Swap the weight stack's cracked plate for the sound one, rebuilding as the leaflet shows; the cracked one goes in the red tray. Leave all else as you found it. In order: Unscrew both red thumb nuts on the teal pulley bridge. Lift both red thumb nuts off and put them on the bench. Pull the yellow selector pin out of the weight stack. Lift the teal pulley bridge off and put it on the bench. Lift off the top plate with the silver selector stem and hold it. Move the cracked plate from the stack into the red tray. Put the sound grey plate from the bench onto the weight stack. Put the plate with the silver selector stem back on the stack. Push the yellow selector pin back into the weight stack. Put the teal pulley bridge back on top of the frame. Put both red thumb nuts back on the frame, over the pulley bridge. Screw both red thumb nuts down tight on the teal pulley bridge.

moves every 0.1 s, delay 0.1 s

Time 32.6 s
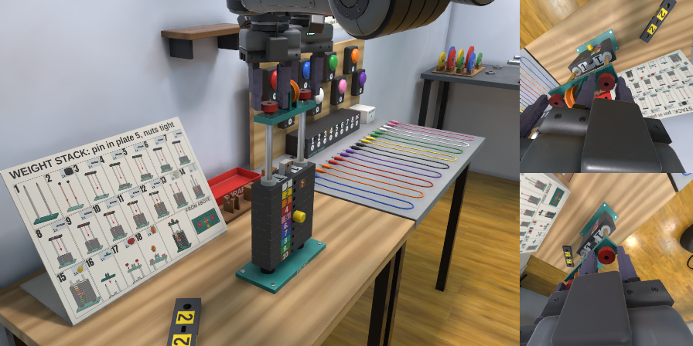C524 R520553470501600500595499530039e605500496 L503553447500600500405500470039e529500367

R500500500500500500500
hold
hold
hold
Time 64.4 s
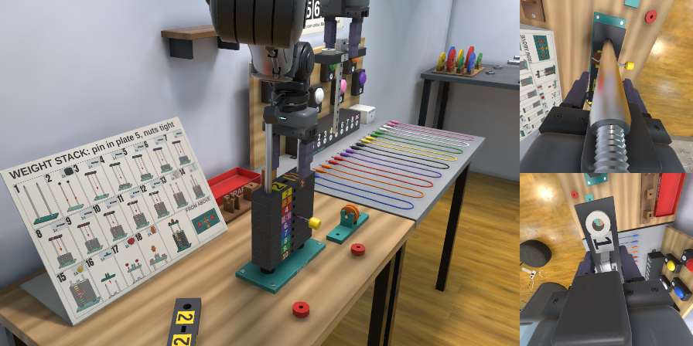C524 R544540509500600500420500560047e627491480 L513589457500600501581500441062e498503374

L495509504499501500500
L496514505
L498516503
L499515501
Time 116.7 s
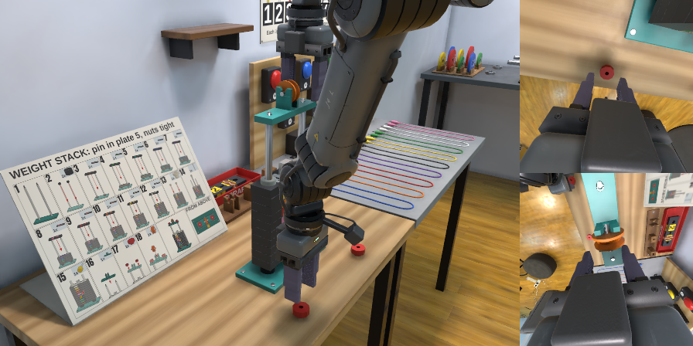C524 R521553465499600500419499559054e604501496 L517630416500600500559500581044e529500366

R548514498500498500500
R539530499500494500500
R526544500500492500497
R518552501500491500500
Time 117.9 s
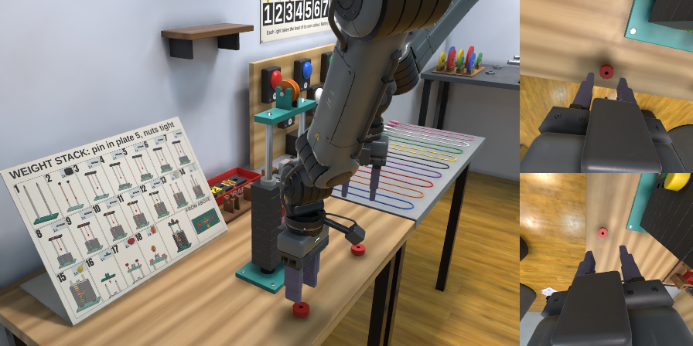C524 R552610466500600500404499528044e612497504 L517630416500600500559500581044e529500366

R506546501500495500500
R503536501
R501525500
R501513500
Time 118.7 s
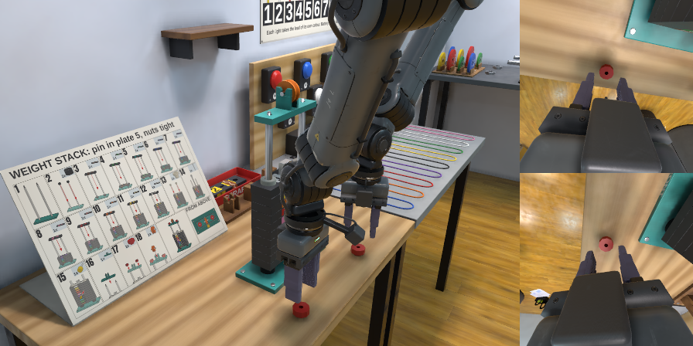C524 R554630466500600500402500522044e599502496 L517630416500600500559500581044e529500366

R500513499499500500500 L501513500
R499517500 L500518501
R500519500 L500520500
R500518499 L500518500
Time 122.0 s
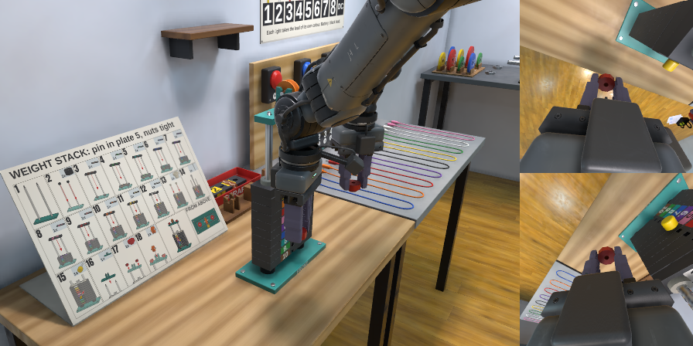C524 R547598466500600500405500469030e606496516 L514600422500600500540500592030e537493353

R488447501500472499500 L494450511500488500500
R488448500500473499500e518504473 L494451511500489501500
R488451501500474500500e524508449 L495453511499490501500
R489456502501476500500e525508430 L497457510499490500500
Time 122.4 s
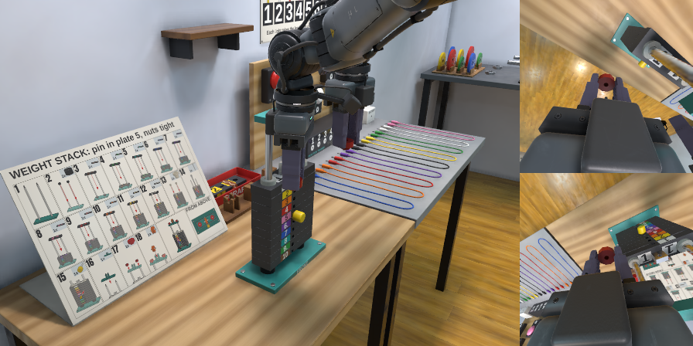C524 R542575467500600499425500433030e610495514 L512578427500600501525500597030e532492348

R490461502501479500500e520504422 L496463509500491499500e410512511
R491464502501480499500e509499423 L495466507499492499500e411501514
R484469504501477499500e492499429 L492465512499492500500e426495520
R475475506501473499500e476502439 L489465519499491500500e447496525
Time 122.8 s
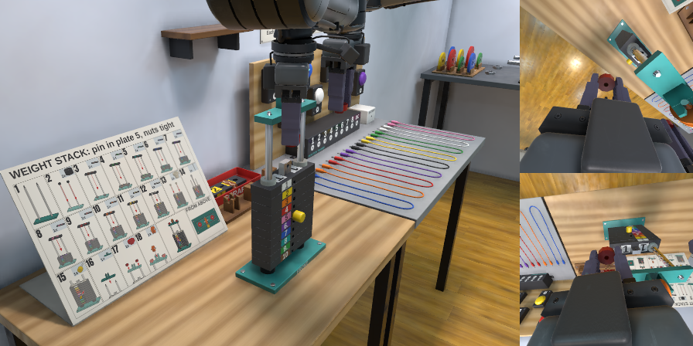C524 R537557467500600499452499413030e619496482 L511561430500600500511500599030e495497351

R469486506501473500500e466506459 L486477526499493499500e475503527
R467497505500476500500e463509480 L485490532500496499500
R474502505500482500500e471508492 L488498530500498500500
R483502503500489500500e481505497 L489501521500499501500
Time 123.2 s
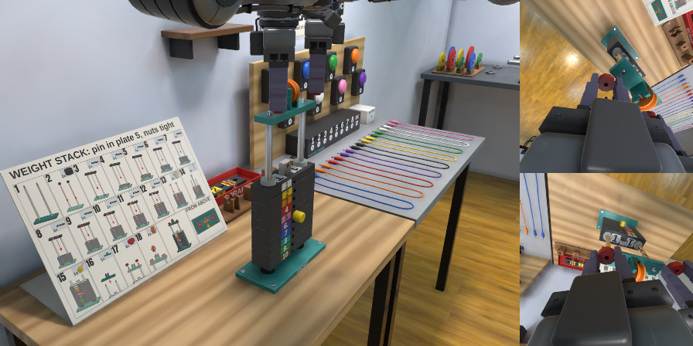C524 R524551470500600500488500401030e606498464 L505551441501600500501500600030e482497363

R492501501500494500500 L493501511
R497500500 L498501504
hold
hold
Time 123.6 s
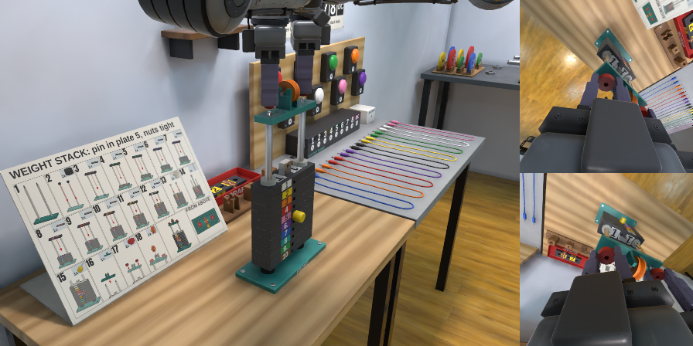C524 R520551470501600500500500400030e601499462 L502551447500600500500500600030e483499367

hold
R501502499 L500501499
R501504499 L500503499
R501504500 L500505500
R500504500 L500505501
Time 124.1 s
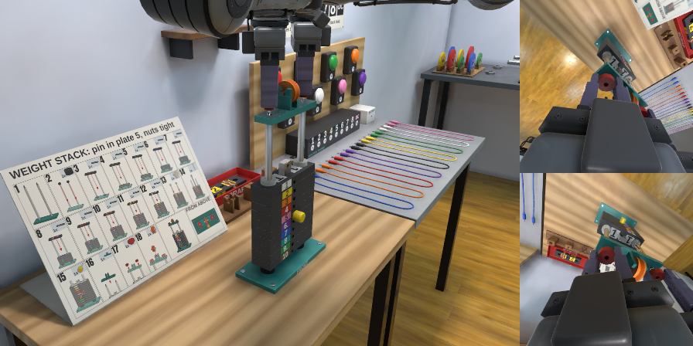C524 R520552470500600500499500400030e601500464 L502552447500600500500500600030e483499367

R500505500500503501500 L500504500501503500500
R500503500500517501500 L500502500501516500500
R500503500500533500500 L500502500500532500500
R500503501500544500500 L500502500500545500500
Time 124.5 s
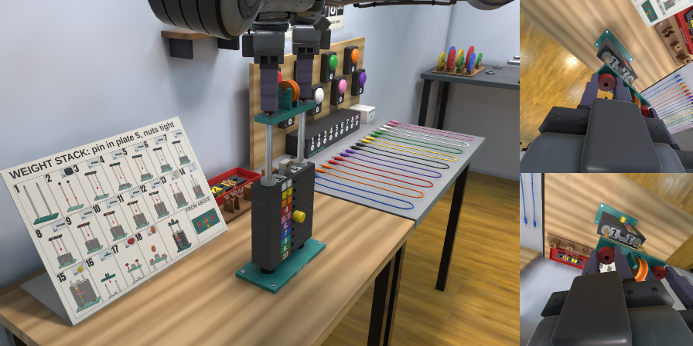C524 R520553470500600500489500401030e602500466 L502553447500600500511500599030e486500366

R500503501500551500500 L500502500501552500500
R500503501500554500500 L500502500500554500500
R500503501501555500500 L500502500500555500500
R500503501501555500500 L500502500500555500500
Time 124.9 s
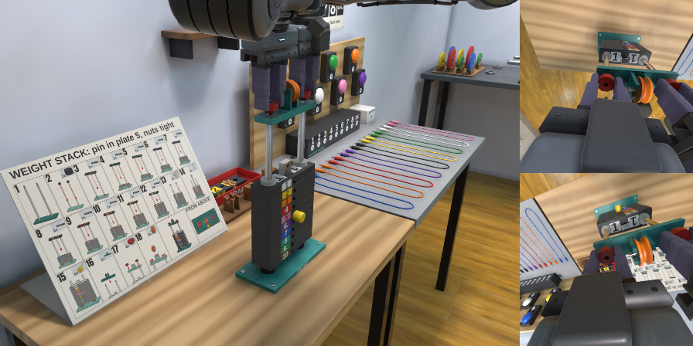C524 R520553470500600500426500433030e605501472 L502553447500600500574500567030e491500362

R501503501500555500500 L500502500500555500500e514500493
R501503501500555500500 L499502500500554500500
R501503501501555500500 L499502500500554500500
R501503501500555500500 L499502500500555500500
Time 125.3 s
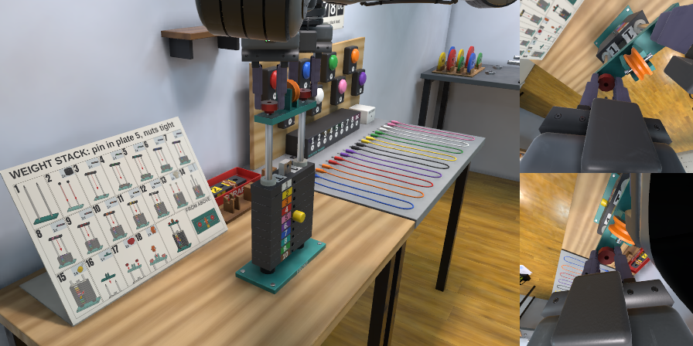C524 R520553470500600500400500509030e608501480 L503553447500600500600500491030e497500359

R501503501500555500500 L499502500500555500500
R501502501501555500500 L499502500500555500500e513500496
R501502501500555500500 L499502500500555500500
R501501501500555500500 L499501500500555500500
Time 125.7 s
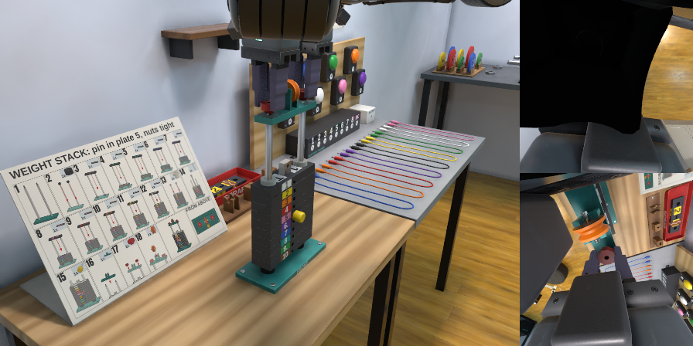C524 R520553470500600500439500580030e608501487 L503553447500600500561500421030e504500357

R501501501500555500500 L499500500500554500500
R501500501500555500500 L499500500500554500500
R501499500500554500500 L499499500500555500500
R501499500500554500500 L499499500500555500500e512499501
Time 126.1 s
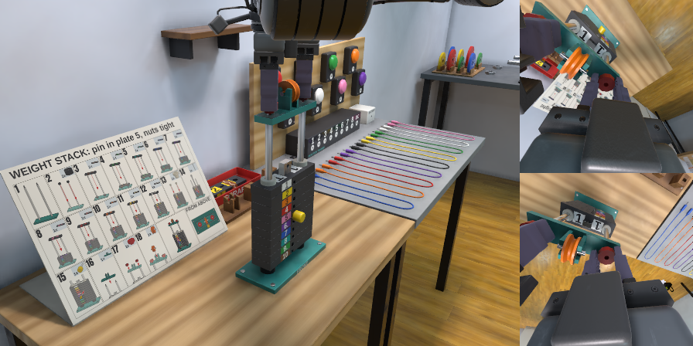C524 R520553470500600500518500598030e608501493 L503553447500600500483500401030e510500357

R501498500500554500500 L499498500500553500500
R501497500500548500500 L499497500500547500500
R501497500500539500500 L499497500500539500500
R501497500500529500500 L499496500500528500500
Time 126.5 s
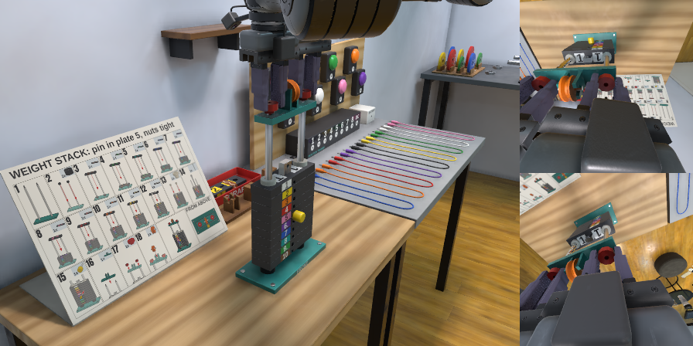C524 R520553470500600500582500558030e605501499 L503553447500600500419500442030e516500358

R501497500500519500500 L499496500500519500500
R501497500500510500500 L499496500500510500500
hold
hold
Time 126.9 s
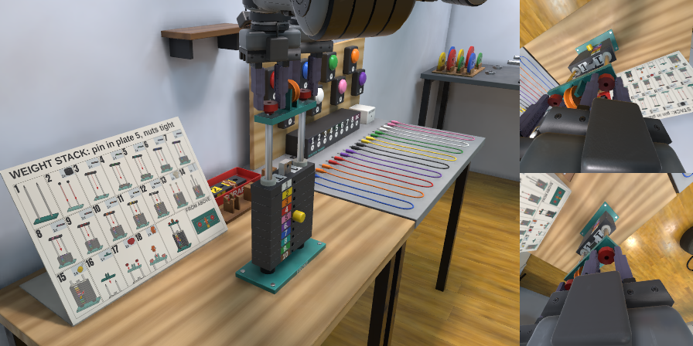C524 R520553470500600500595500530030e604501501 L503553447500600500405500469030e518500358

R501497500500500500510 L499496500500500500510
R501497500500500500509 L499496500500500500509
hold
L499496500500499500500
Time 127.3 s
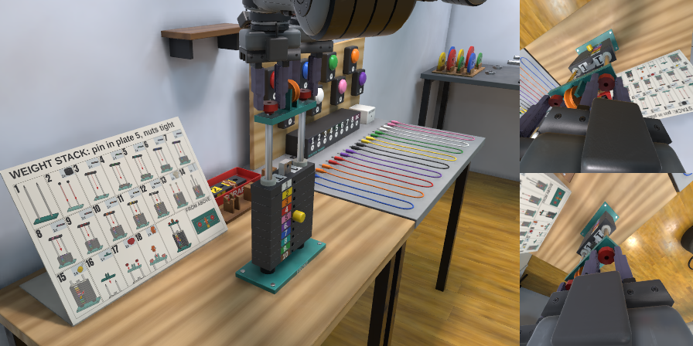C524 R520553470500600500595500530030e604500501 L503553447500600500405500470030e518500358

hold
R499500500
R500500500500497500500 L501501500500497500500
R499500500500483500500 L500501500500484500500
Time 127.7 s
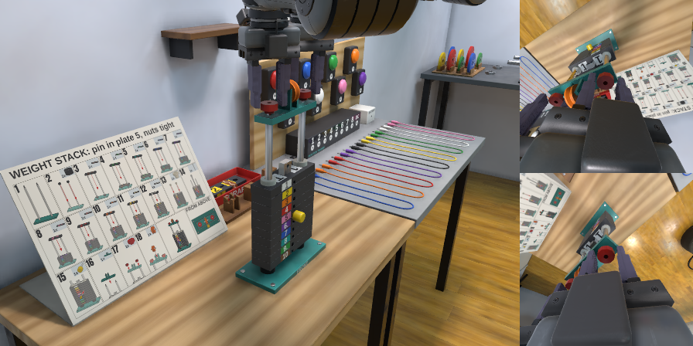C524 R520552470500600500595500530039e604500501 L502552447500600500405500469039e519500359

R499500500500468500500 L500501500500468500500
R500501500500456500500 L500501500500456500500
R500501500500449500500 L500501500500449500500
R500501500500446500500 L501501500500446500500
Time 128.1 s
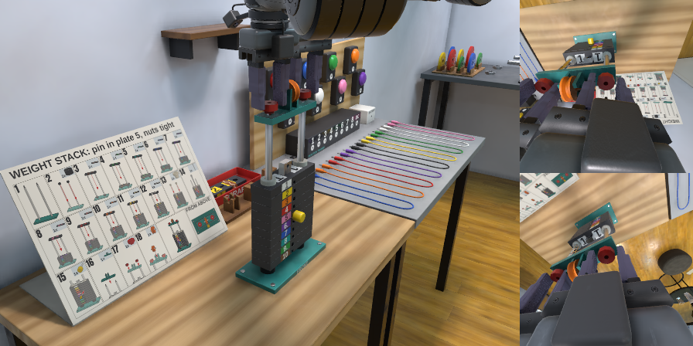C524 R520553470500600500574500567039e606500498 L502553447500600500426500432039e516500357

R500501500500446500500 L500501500500446500500e482500498
R500500500500447499500 L500500500500446500500
R500500500500446500500 L500500500500446500500
R500500500500446500500 L500500500500446500500
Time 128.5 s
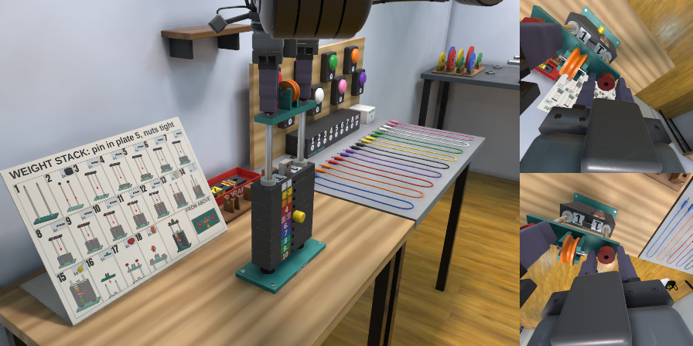C524 R520553470500600500501500600039e608500492 L502553447500600500500500400039e508500356

R500500500501446500500 L501500500500446500500
R500500500501446500500 L500500500500447500500
R500500500500446500500 L500500500500446499500
R500500500500447499500 L500500500500446499500e485501506
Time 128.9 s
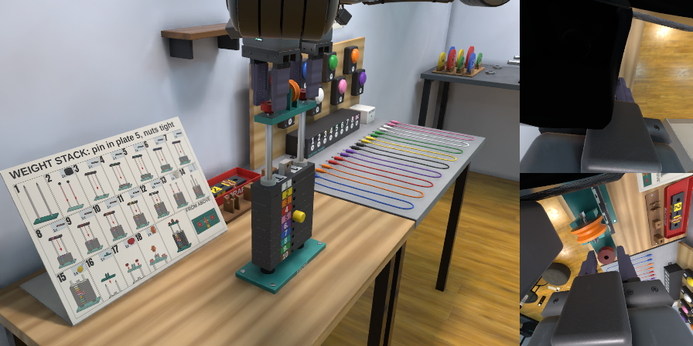C524 R520553470500600501427499569039e608500487 L503553447500600500573501431039e503500357

R500500500500447500500 L500500500499446500500
R499500500500446500500 L499500500499446500500
R500500500500446500500 L501500500500447500500
R500500499500446500500 L500500500500447500500
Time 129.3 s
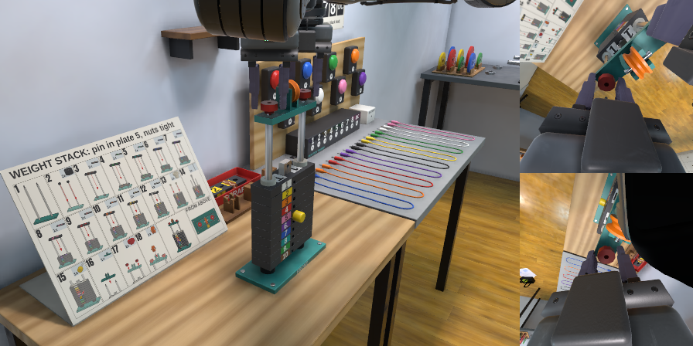C524 R520553470500600500400500494039e607501479 L502553447500600500600500507039e496500360

R500500500500446500500 L499499500500446500500
R500500501500446500500 L500500500500446500500
R500500500500447500500 L500500500500447500500
R500499500501454500500 L500500500500453500500
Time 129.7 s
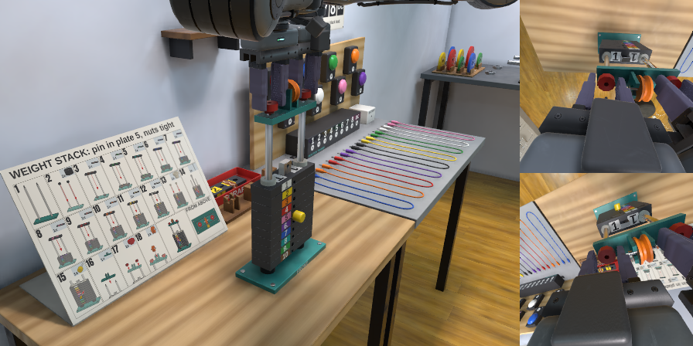C524 R520553470500600500437500422039e605501472 L502553447500600500563500578039e490500363

R500499500501462500500 L500500500500461500500e490500508
R500500500500472499500 L501500500500472500500
R500500500500482499461 L501499501500482500461
R500500500500491500500 L500500500500491499500
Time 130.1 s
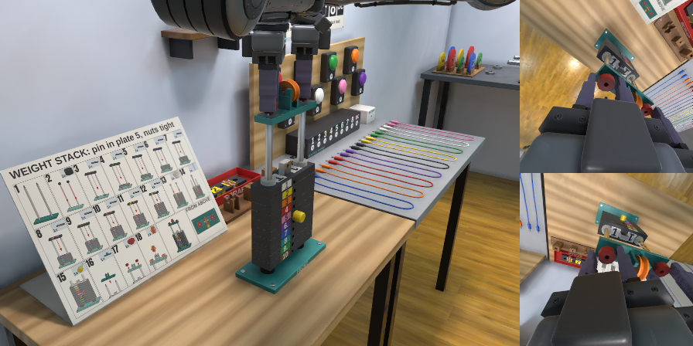C524 R520553470500600500491500400039e602500467 L502553447500600500508500600039e486500366

hold
hold
hold
hold
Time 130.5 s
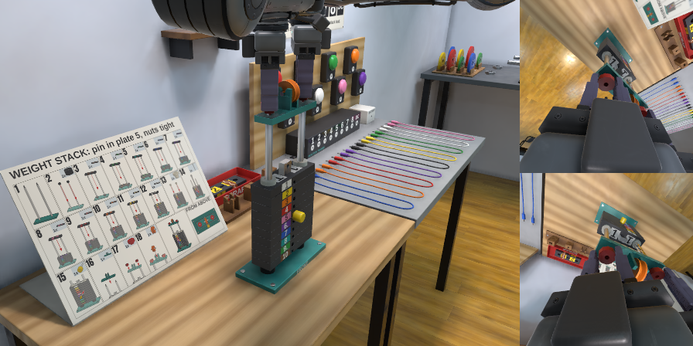C524 R520553470500600500499500400030e602500466 L502553447500600500500500600030e487500366

hold
hold
R500500501500516500500 L500500500500517501500
R500500501500534500500 L500500500500534501500
R500500501500545500500 L500500500500545500500e508500494
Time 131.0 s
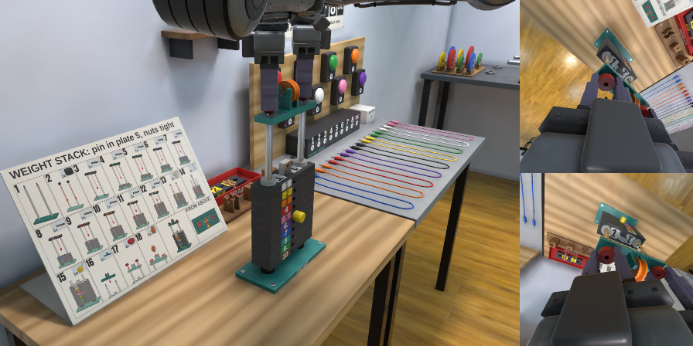C524 R520553470500600500489500401030e602500467 L502553447500600500510500599030e487500365

R500500501500551500500 L500500500500551500500
R500500501500554500500 L500500500500554500500
R500500501500555500500 L500500500500554500500
R500500501500555500500 L500500500500554500500
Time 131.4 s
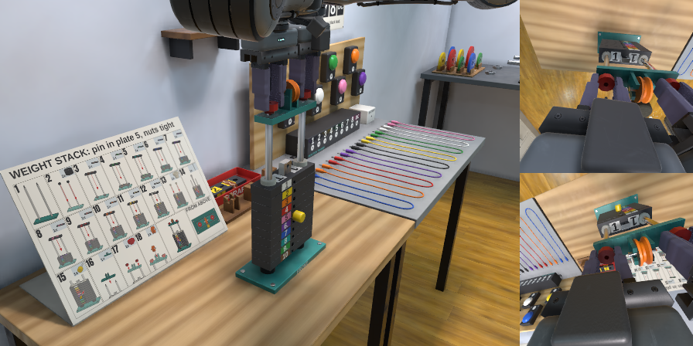C524 R520553470500600500425500434030e605501474 L502553447500600500575500566030e492500362

R500500501500554500500 L500500500500554500500
R500500501500554500500 L500500500500554500500
R500500501500554500500 L500500500500554500500e511500494
R500500501500554500500 L500500500500554500500
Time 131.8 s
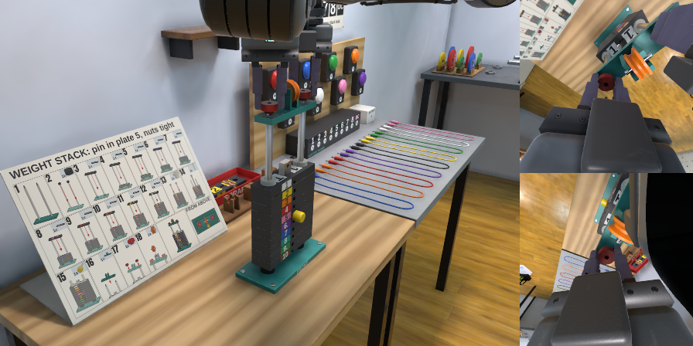C524 R520553470500600500400500510030e608501480 L503553447500600500600500490030e498500359

R500500501500555500500 L500500500500554500500
R500500501501555500500 L500500500500554500500
R500500501501554500500 L500500500500554500500
R500500501500554500500 L500500500500554500500
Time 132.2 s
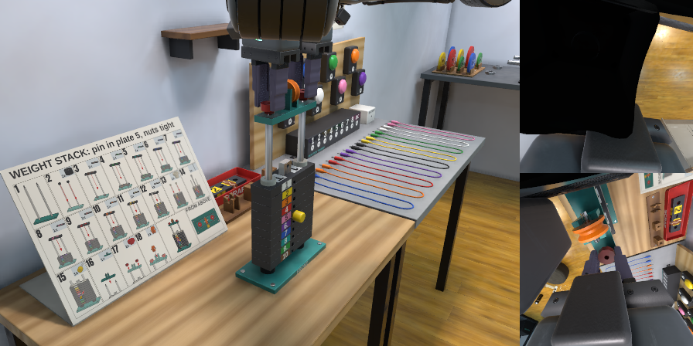C524 R520553470500600500440500580030e608501487 L503553447500600500560500420030e504500357

R500500501500554500500 L500500500500554500500e513499498
R500500501500554500500 L500500500500554500500
R500500500500554500500 L500500500500554500500
R500500500500554500500 L500500500500554500500e513500501
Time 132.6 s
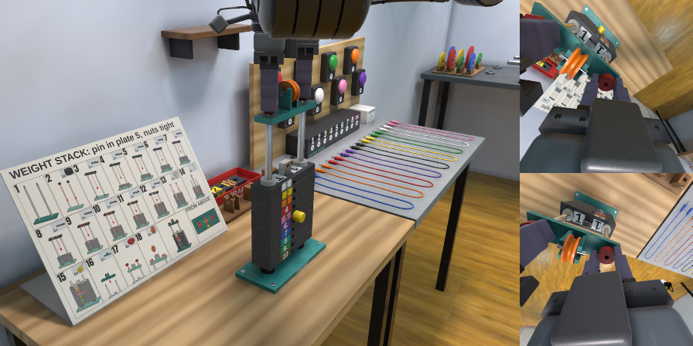C524 R520553470500600500518500598030e607500493 L503553447500600500483500402030e510500357

R500500500500553500500 L500500500500552500500
R500500500500547500500 L500500500500547500500
R500500500500539500500 L500500500500539500500
R500500500500528500500 L500500500500528500500
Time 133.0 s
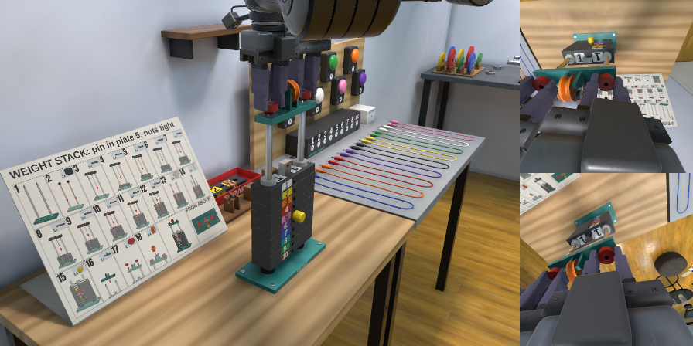C524 R520553470500600500582500558030e605501498 L503553447500600500418500442030e516500358

R500500500500518500510 L500500500500518500510
R500500500500509500509 L500500500500509500509
hold
hold
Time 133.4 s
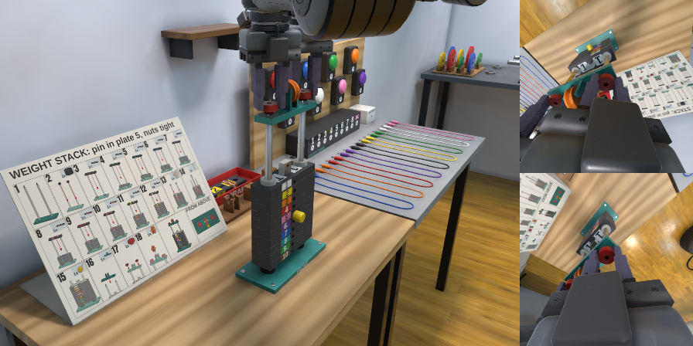C524 R520553470500600500595500530030e604501500 L503553447500600500405500469030e518500358

hold
hold
R500500500500498500500 L500499500500497500500
R500500500500484500500 L500499500500484500500e494500498
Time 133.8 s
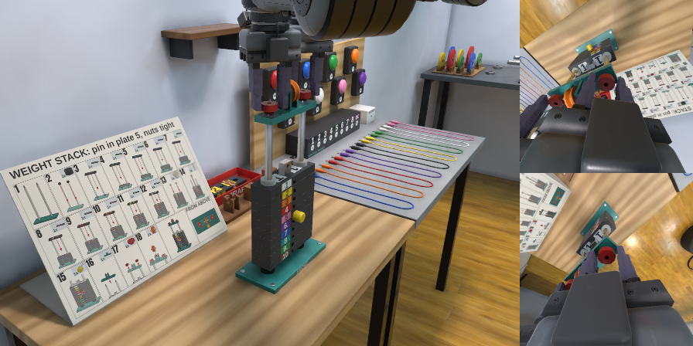C524 R520553470500600500595500530039e604501500 L503553447500600500405500469039e518500358

R500500500500468500500 L500500500500468500500
R500500499500456500500 L500501500500456500500
R500500500500449500500 L500500500500449500500
R500500500500446500500 L499500500500446500500
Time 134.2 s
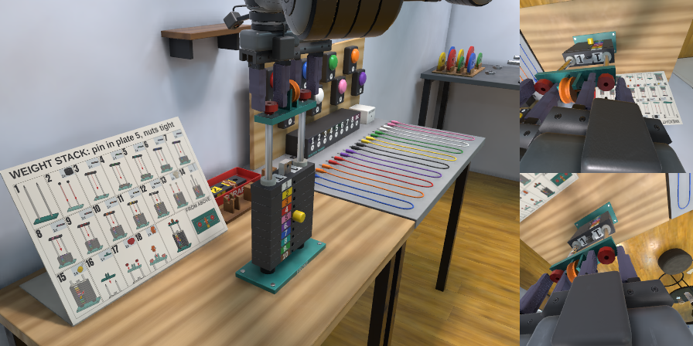C524 R520553470500600500574500567039e606501498 L503553447500600500426500432039e515500357

R500500500500446500500 L500500500500446500500e485500498
R500500500500446500500 L500500500500446500500
R500500501500446500500 L500500500500446500500
R500500500500446500500 L500500500500446500500e485500501
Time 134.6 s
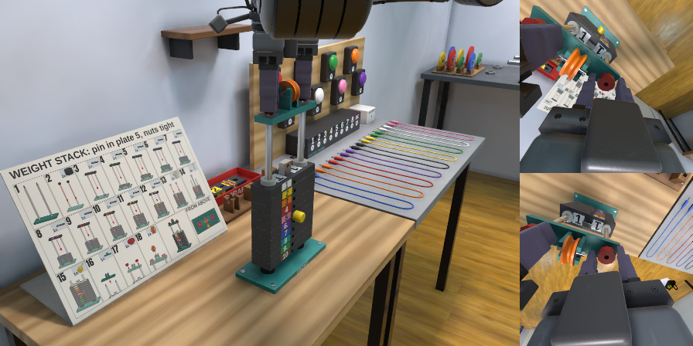C524 R520553470500600500501500600039e608500492 L502553447500600500500500400039e509500356

R500500500500447500500 L500500500500447500500
R500500500501446500500 L500500500500446500500
R500500500501446500500 L501500500500446499500
R500500500500446500500 L500500500500446500500e485501505
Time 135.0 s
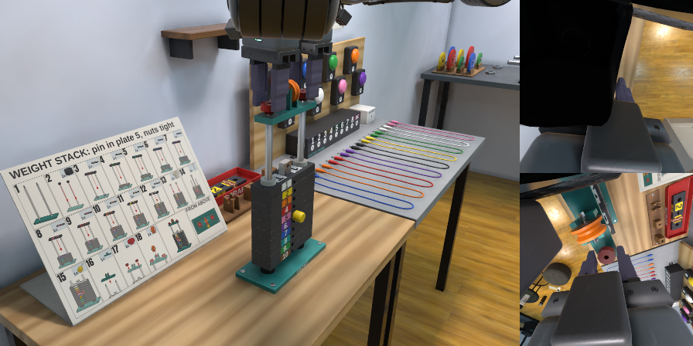C524 R520553470500600500427500569039e608500486 L503553447500600500573500432039e503500357

R500500500500446500500 L500500500500446500500
R500500500500447500500 L499500500500447500500
R500500500500447499500 L500500500500447500500e485500508
R500500499500446499500 L500500500500446500500
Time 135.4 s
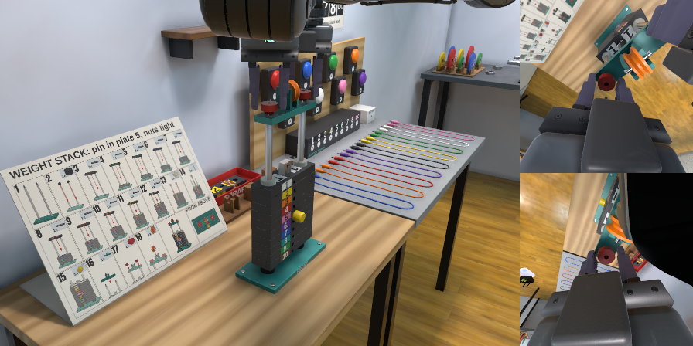C524 R520553470500600500400500494039e607501480 L502553447500600500600500507039e497500359

R499500500500446500500 L500500500500446500500
R500500501500446500500 L501500500500446499500
R500500501500447500500 L500500500500447499500
R500500500500453500500 L500500500500453500500e487500510
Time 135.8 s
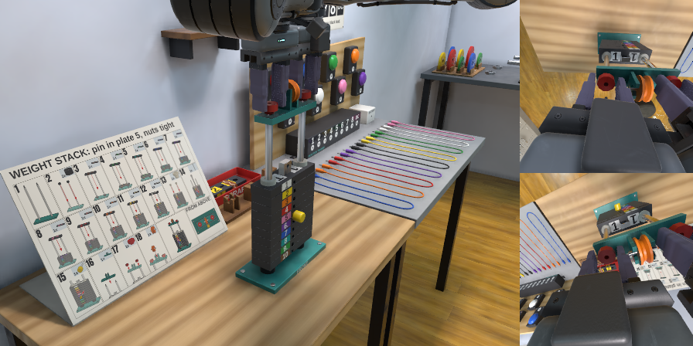C524 R520553470500600500437500422039e605501473 L503553447500600500563500578039e491500362

R500500500500462500500 L500500500500462500500
R500500500500473500500 L500499501500473500500
R500500499500482500500 L500499500500482500500
R500500500500491500500 L500500500500491500500
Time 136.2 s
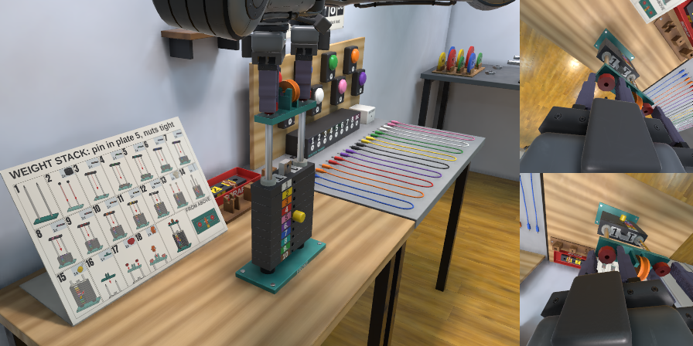C524 R520553470500600500491500400039e602500468 L502553447500600500509500600039e486500366

hold
R500500500500500500500
R500500500500500500461 L500500500500500500461
hold
hold
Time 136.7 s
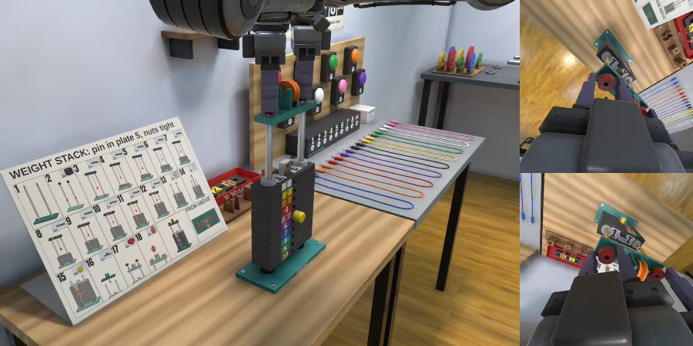C524 R520553470500600500499500400039e602500467 L502553447500600500500500600039e486500366

hold
hold
hold
hold
